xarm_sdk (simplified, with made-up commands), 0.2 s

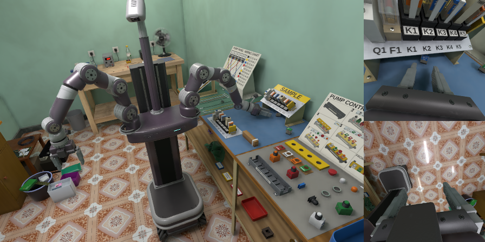R 240 -496 140, 0 0 -100, 0 -100 0, 94. L 97 744 31, 40 85 -36, 91 -42 1, 40. Base. Camera 1147 -147 776, -84 21 -51, 30 95 -10
right.set_servo_cartesian([239.7, -496.1, 140.4, 180.0, 0.0, 0.0])
right.set_gripper_position(850)
left.set_servo_cartesian([97.1, 743.9, 31.1, 178.7, -69.1, 66.2])
left.set_gripper_position(361)
base.move(0.0, 0.0, 0.0)

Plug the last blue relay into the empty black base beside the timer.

right.set_servo_cartesian([239.5, -496.1, 140.1, 180.1, 0.0, 0.0])
left.set_servo_cartesian([105.6, 765.1, 26.3, 179.1, -69.2, 66.2])
base.move(0.2, -0.1, 0.0)
